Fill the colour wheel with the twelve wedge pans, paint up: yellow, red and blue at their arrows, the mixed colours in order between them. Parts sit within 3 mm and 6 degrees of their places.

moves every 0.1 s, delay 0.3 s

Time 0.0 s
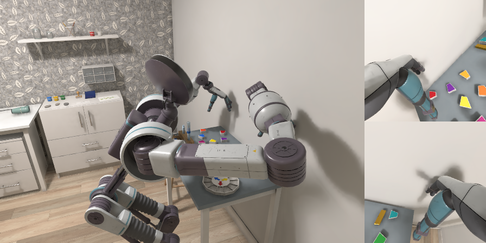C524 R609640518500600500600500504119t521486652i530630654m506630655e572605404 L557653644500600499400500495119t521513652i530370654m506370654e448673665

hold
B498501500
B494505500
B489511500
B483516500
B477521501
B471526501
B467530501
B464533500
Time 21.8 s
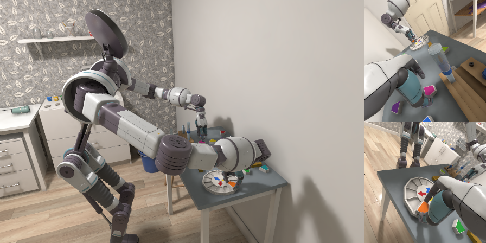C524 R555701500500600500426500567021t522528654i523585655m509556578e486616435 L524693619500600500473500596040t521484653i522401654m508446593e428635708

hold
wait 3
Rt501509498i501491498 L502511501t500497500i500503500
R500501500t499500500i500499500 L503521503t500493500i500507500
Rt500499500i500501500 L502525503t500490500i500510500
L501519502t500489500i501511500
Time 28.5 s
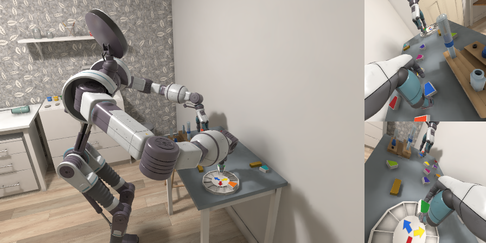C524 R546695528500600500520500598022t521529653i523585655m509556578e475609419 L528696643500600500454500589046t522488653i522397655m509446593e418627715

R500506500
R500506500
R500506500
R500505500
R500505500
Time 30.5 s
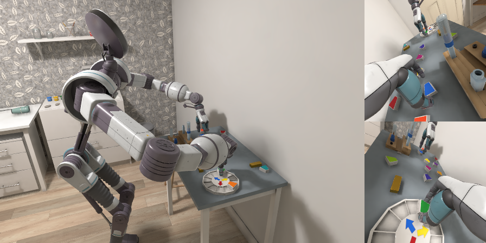C524 R546700528500600500521500598022t522528653i523585655m509556578e475611420 L528696643501600501454500589046t522488653i522397655m509446593e421617717

Le505486502
Le505486502
Le505486502
Le506487501
Le506486501
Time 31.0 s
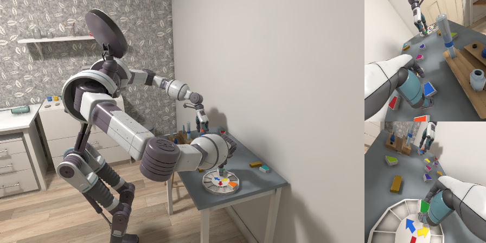C524 R546701528500600500521500598022t522528653i523585655m509556578e475611420 L528696643501600501454500589046t522488653i522397655m509446593e424610719

Le505485501
Le507486500
L500500500e506486500
Le506488500
hold
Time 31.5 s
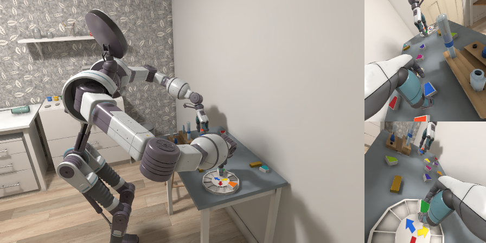C524 R546701528500600500521500598022t522528653i523585655m509556578e475611420 L528696643501600500454500589046t522488653i522397655m509446593e427602719

Rt501518496
hold
hold
hold
hold
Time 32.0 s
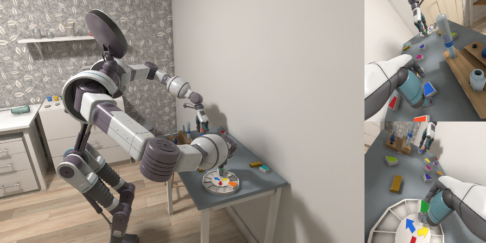C524 R546701528500600500521500598022t522528653i523585655m509556578e475611420 L528696643501600500454500589046t522488653i522397655m509446593e429598719

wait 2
Rt501509498i501491498 L501506501t500495500i500503500
R500501500t499500500i500499500 L501512501t500491500i500507500
Rt500499500i500501500 L501514501t500488500i500510500
R500500500 L501510500t500488500i501511500
R500497500t501500500i500501500 L500505500t500490500i501511500
R500495500t500499500i500501500 Lt500491500i501507500
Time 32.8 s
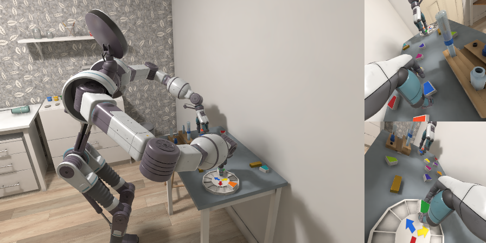C524 R546701528500600500521500598023t521528653i523585655m509556578e475611420 L528699643501600500454500589041t522484653i522399655m509446593e430599719

R500492500t500495500i499505500m500500501 Lt500499500i500506500
R501490500t500491500i499510500m500499506 L500500500
R506486501500503500500t500490500i499511500m500500507 Lt501495499i501510498m500500497
R513484502500506500500t500494500m500500507 Lt501486497i502515496m500501496
R527485505500512500500m500500507e509490508 L500495500t501483496i502516496e500495501
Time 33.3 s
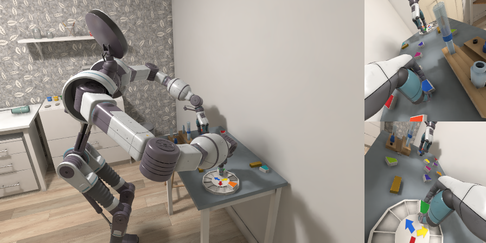C524 R546699528500600500521500598027t521525653i522588655m509556578e475611420 L529701643501600500454500589023t521471653i522411655m509446593e431600718

R539489507500517500500m500499506e515491514 L500489499t501481496i502516496m500500496e499492501
R551493509500522500500m500499505e519493521 L501481494500499500500m500500496
R557499509500525500500m500499503e521496525 L501479486m500500496
R561499510500527499500 L503478472500497500500m500500496
R562500510500527499500m500500501 L502485458500496500500
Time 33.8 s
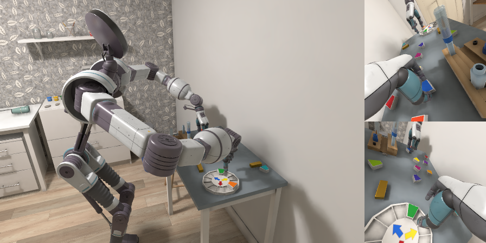C524 R556692530500600500536500593040t521516653i521599655m509555589e479607422 L529699643501600501454500589021t521472653i523415654m509446589e430598719

R562500510500527499500 L503491446500495500500t502482496m500500496
R561500510500527498500e523501540 L503497439500495500500e533500487
R555504509499525498500e521501540 L503499436500494500500m500499497e537502483
R548507508499521498500e518504539 L503499435500494500500e538505480
R534511506499515498500e512508531 L502500436499494500500e538510477
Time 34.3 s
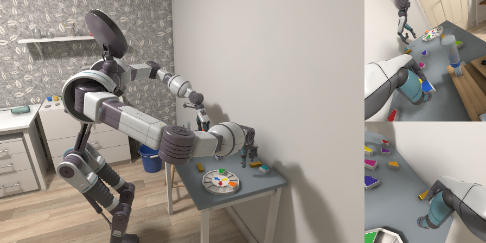C524 R586691533499600500574501568040t521516653i521599655m509555592e491607438 L529691627501600501449500586021t521472653i523415654m509446583e436596716

R522513504500510498500e507508522 L503500436499494499500m500499498e538514475
R510513501 L502500436500494499500e538517472
R503510500 L503499435500494499500e539520468
R500506499 L503499436500494500500e538521465
L503500436500494500500e537522461
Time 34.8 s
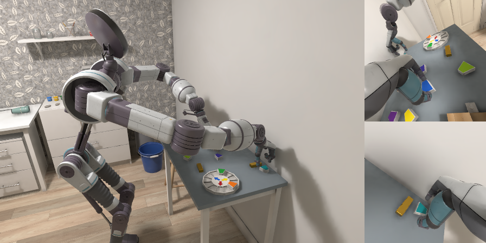C524 R608695536499600500591500541040t521516653i521599655m509555592e499609455 L530691594500600501440500580021t521472653i523415654m509445579e455599705

L503500436500494499500e536521458
L503500436499494499500e535521454
L503500436500494500500e534521452
L504500437500494500500e532520449
L503501442500495499500e527517451
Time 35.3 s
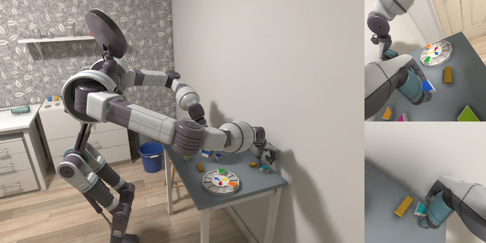C524 R609698536500600500592499540040t521516653i521599655m509555592e499610456 L530690560500600501432499573022t521472653i523415654m509444578e475610685

L503502451500496499500e521514457
L501504465500497499500e514512468
L501505479500498499500e507509480
L501504491e502505491
L500503497e500503497
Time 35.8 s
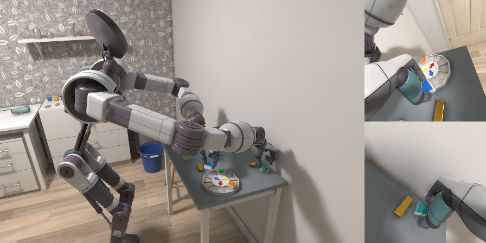C524 R609698536501600500592499540040t521516653i521599655m509555592e499610456 L531691530500600501425499567022t521472653i523415654m509444578e489619660

Le499502501
hold
hold
hold
hold
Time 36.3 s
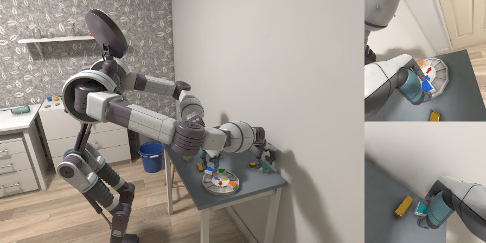C524 R608698536500600500592500540040t521516653i521599655m509555592e499611456 L531693524501600501424500565022t521472653i523415654m509444578e491621654

hold
L500501499
L501502497500499500500
L501504497
L500505498
L500506500
L500506500
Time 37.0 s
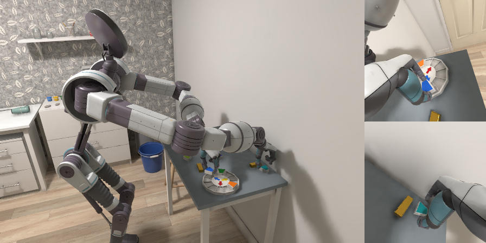C524 R609698536501600500592499540040t521516653i521599655m509555592e499610456 L531693524501600501424500565022t521472653i523415654m509444578e491622653

L500505500
L500505500
L500506500
L500506500
L500506500
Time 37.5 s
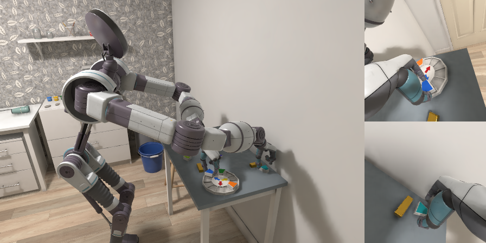C524 R609698536501600500592499540040t521516653i521599655m509555592e499611456 L531696523501600501424500565022t521472653i523415654m509444578e490624653

hold
L500502500
hold
hold
R500506499t500504500i500496500 L500500500t501491498i501508498
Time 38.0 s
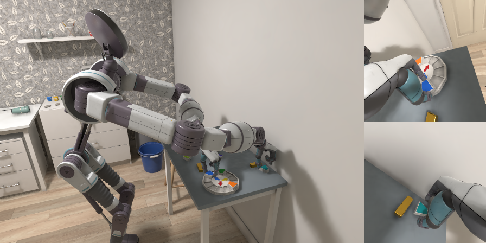C524 R609698536501600500592499540040t521516653i521599655m509555592e499611456 L531699523501600501424500565022t521472653i523415654m509444578e490625652

R500512498t500507500i500493500 L500501500t501500500i500501500
R499514498t500510500i501490500 Lt500501500i500499500
R500510500t500511500i501489500 L500500500
R500506500t500511500i501489500 L500498500t500501500i500499500
Rt500510500 L500496500i500499500
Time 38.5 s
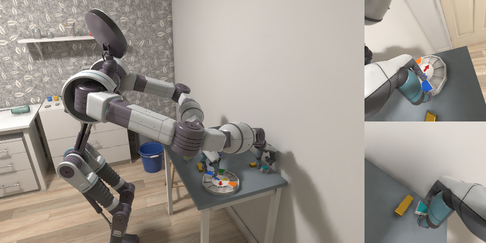C524 R608700536500600500592500540036t521519653i521596655m509555592e499612457 L531699523501600501424500565023t521472653i522414654m509444578e490626652

R500500500t500505500i500494500 L500492500t500505500i499495500m500500501e503493501
Rt500499500i500498500 L500490501t500508500i499491500m500501507e503491502
Rt501505498i502491498m500500499 L501486506500499500500t500510500i499489500
R500499500t501512496i502485496m500499496 L503483514500498500500t500511500i500488500m500500507
R500495500t502518495i503483495 L506484528500496500500t500507500i500492500m500500507
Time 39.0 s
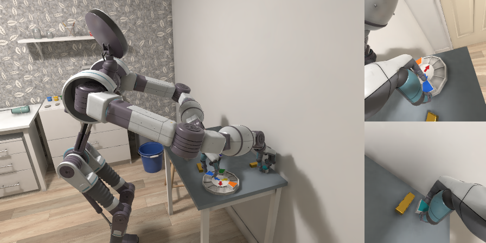C524 R608703536501600500592499540017t521532654i523584655m509555592e499614457 L531698523501600501424500565026t521475653i522412655m509444578e490624653

R499488500m500500496 L508488541500493501500m500500507e487489532
R494481499t502518496i503483495m500500496 L510494552500491501500m500501506e481490539
R485477498t502517496m500500496 L511498558500491500500e476491541
R471478495m500500496 L512500561500490500500e473492542
R459484494m500500496 L511500561500490500500e472492540
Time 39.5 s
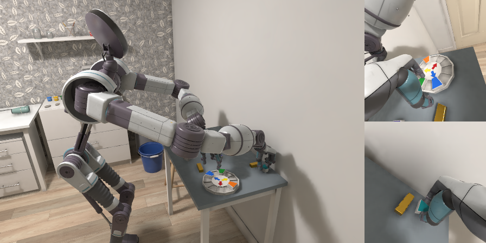C524 R608701536501600500592499540014t521533653i523581655m509554589e499613456 L534690534501600501420500560046t521487653i521397655m509445590e488620662

R452498492499500501500 L511501561500490500500e472492537
R453508492m500500496 L512500561501490500500e472491534
R464519494 L513500562501490500500e472491531
R477524496 L512502561500490500500e472491529
R490522499m500502498 L511505555500491500500
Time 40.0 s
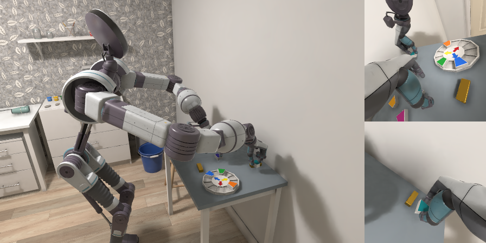C524 R595693534501600500592499540014t521533653i524581655m509554583e493608442 L540690561501600500412500547046t521488653i521397655m509446593e475615683

R496517500 L510507547500492500500
R500509500 L507511534501494500500
L505513522501496500500
L502512509
L501509503
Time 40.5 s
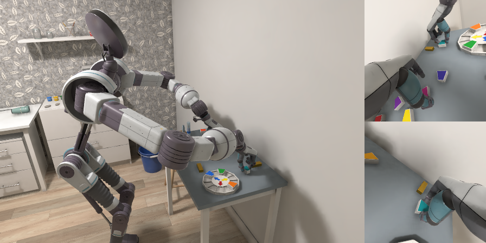C524 R582702533500600499592500540015t521533653i524581655m509556579e489612437 L547691593501600500405500530046t521488653i521397655m509446593e462612697

hold
L500502499500500500500
hold
hold
hold
